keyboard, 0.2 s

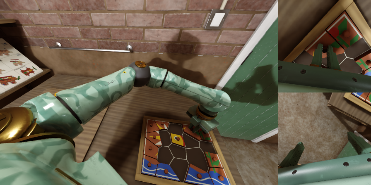R 468 286 -66, 0 100 1, -48 -1 88, 110. L 272 450 227, 1 100 -1, 40 -1 -91, 12. Base. Head 37 42. Camera 1285, 0 67 74, 100 0 0

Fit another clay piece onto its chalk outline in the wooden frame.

L> s1 z19
